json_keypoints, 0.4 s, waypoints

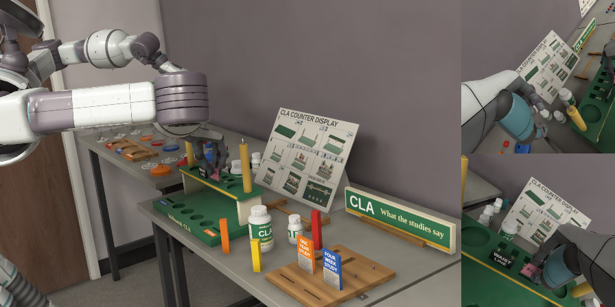R 635 39 177, 12 3 -99, 96 26 12, 0, tips 22 47 153, 34 66 155, 9 67 154. L 622 330 332, 0 0 -100, -97 25 0, 26, tips 22 -35 153, 34 -81 155, 9 -81 154. Base. Camera 269 -1640 744, 24 93 -29, 96 -28 -10
{"right": {"points": [620.5, 34.8, 296.2, 625.3, 36.1, 175.9, 644.4, 41.3, 178.4], "thumb": [21.5, 46.9, 153.5], "index": [33.9, 66.3, 154.8], "middle": [9.2, 66.8, 154.5]}, "left": {"points": [622.3, 330.5, 451.9, 599.8, 336.0, 331.9, 644.6, 324.3, 331.9], "thumb": [21.9, -34.5, 152.9], "index": [33.6, -81.3, 154.7], "middle": [9.0, -81.2, 154.1]}, "base": [0.0, 0.0, 0.000]}

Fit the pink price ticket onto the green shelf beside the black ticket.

{"right": {"points": [622.6, 34.5, 282.4, 625.3, 36.1, 162.1, 644.5, 41.3, 164.2], "thumb": [22.3, 58.3, 149.0], "index": [32.6, 60.5, 152.7], "middle": [8.8, 61.4, 152.3]}, "left": {"points": [621.8, 329.5, 452.5, 599.0, 335.1, 332.5, 644.3, 323.3, 332.5], "thumb": [21.8, -34.7, 152.9], "middle": [9.3, -80.9, 153.7]}, "base": [0.0, 0.1, 0.000]}
